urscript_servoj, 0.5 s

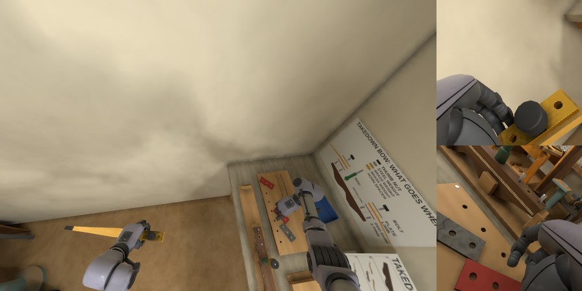R joints 19 16 51 45 -96 -132, 375 -348 41, 0 0 -100, -46 89 0, 29, tips 16 16 108, 24 76 110, 5 43 74, -11 40 66, -27 37 59. L joints -42 20 126 9 -47 9, 261 323 173, 0 0 -100, -100 8 0, 33, tips 15 -23 124, 23 -71 125, 5 -71 125, -12 -43 56, -28 -40 51. Torso joints 719. Base. Head 0 58. Camera 229 0 968, 53 0 -85, 0 -100 0
servoj([0.3401, 0.2879, 0.8820, 0.7849, -1.6694, -2.2973]) # right
rq_move(178) # right
set_thumb([0.016, 0.016, 0.108]) # right
set_index([0.024, 0.076, 0.110]) # right
set_middle([0.005, 0.043, 0.074]) # right
set_ring([-0.011, 0.040, 0.066]) # right
set_little([-0.027, 0.037, 0.059]) # right
servoj([-0.7258, 0.3435, 2.2030, 0.1596, -0.8131, 0.1605]) # left
rq_move(168) # left
set_thumb([0.015, -0.023, 0.124]) # left
set_index([0.023, -0.071, 0.125]) # left
set_middle([0.005, -0.071, 0.125]) # left
set_ring([-0.012, -0.043, 0.056]) # left
set_little([-0.028, -0.040, 0.051]) # left
set_torso([0.719])
set_base([0.000, 0.000, 0.0000])
set_head([0.0003, 1.0110])

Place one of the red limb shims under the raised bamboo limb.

servoj([0.4149, 0.2525, 0.6741, 0.7149, -1.5886, -2.4320]) # right
rq_move(187) # right
set_thumb([0.015, 0.020, 0.108]) # right
set_index([0.024, 0.074, 0.110]) # right
set_middle([0.005, 0.043, 0.073]) # right
servoj([-0.7265, 0.3468, 2.2048, 0.1603, -0.8135, 0.1635]) # left
rq_move(208) # left
set_thumb([0.017, -0.046, 0.118]) # left
set_index([0.023, -0.060, 0.123]) # left
set_middle([0.005, -0.059, 0.121]) # left
set_little([-0.027, -0.040, 0.051]) # left
set_base([0.000, 0.000, -0.0001])
